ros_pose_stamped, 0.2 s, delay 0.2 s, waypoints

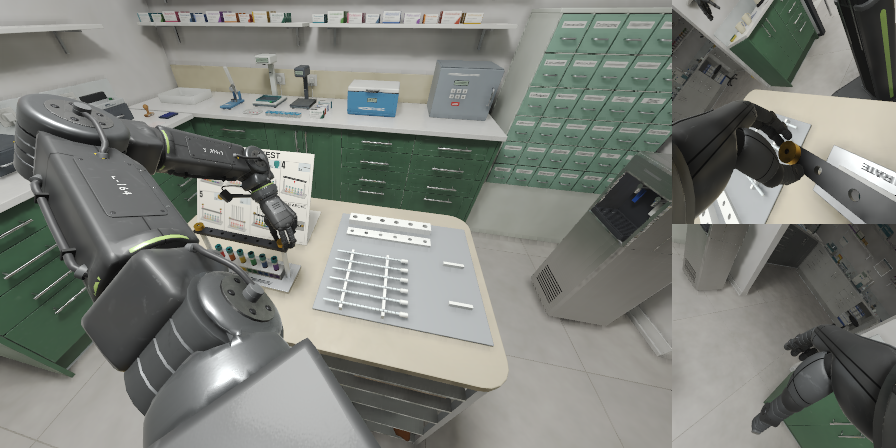R 416 -339 1178, 0 0 -100, 88 -48 0, 81, tips 13 -10 103, 18 89 104, 3 90 105, -11 90 102, -24 88 86. L 252 508 1020, 0 -1 -100, -17 98 0, 32, tips 13 -17 104, 20 -62 105, 5 -62 106, -8 -34 53, -18 -33 48. Base. Head 54 41. Camera 102 69 1463, 45 61 -66, 80 -59 0
right_pose: {position: {x: 0.4157, y: -0.3394, z: 1.1775}, orientation: {x: 0.860, y: 0.509, z: 0.001, w: 0.002}}
right_gripper: {position: 0.0806}
right_thumb: {thumb_x: 0.0126, thumb_y: -0.0104, thumb_z: 0.1033}
right_index: {index_x: 0.0177, index_y: 0.0890, index_z: 0.1043}
right_middle: {middle_x: 0.0033, middle_y: 0.0896, middle_z: 0.1053}
right_ring: {ring_x: -0.0105, ring_y: 0.0899, ring_z: 0.1022}
right_little: {little_x: -0.0236, little_y: 0.0879, little_z: 0.0857}
left_pose: {position: {x: 0.2522, y: 0.5077, z: 1.0201}, orientation: {x: 0.087, y: -0.996, z: 0.002, w: 0.002}}
left_gripper: {position: 0.0321}
left_thumb: {thumb_x: 0.0126, thumb_y: -0.0172, thumb_z: 0.1045}
left_index: {index_x: 0.0198, index_y: -0.0616, index_z: 0.1050}
left_middle: {middle_x: 0.0050, middle_y: -0.0620, middle_z: 0.1057}
left_ring: {ring_x: -0.0082, ring_y: -0.0337, ring_z: 0.0528}
left_little: {little_x: -0.0179, little_y: -0.0334, little_z: 0.0484}
base: {forward: 0.0000, left: 0.0000, turn_left: 0.000}
head: {pan: 0.934, tilt: 0.713}

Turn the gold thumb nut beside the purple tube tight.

right_pose: {position: {x: 0.4156, y: -0.3403, z: 1.1773}, orientation: {x: 0.860, y: 0.509, z: 0.002, w: -0.002}}
right_ring: {ring_x: -0.0106, ring_y: 0.0899, ring_z: 0.1022}
left_pose: {position: {x: 0.2517, y: 0.5074, z: 1.0223}, orientation: {x: 0.471, y: -0.882, z: 0.002, w: 0.002}}
left_gripper: {position: 0.0329}
left_thumb: {thumb_x: 0.0128, thumb_y: -0.0170, thumb_z: 0.1045}
left_index: {index_x: 0.0198, index_y: -0.0617, index_z: 0.1049}
left_middle: {middle_x: 0.0050, middle_y: -0.0621, middle_z: 0.1057}
left_ring: {ring_x: -0.0082, ring_y: -0.0338, ring_z: 0.0555}
left_little: {little_x: -0.0177, little_y: -0.0335, little_z: 0.0488}
base: {forward: -0.0001, left: 0.0000, turn_left: 0.001}
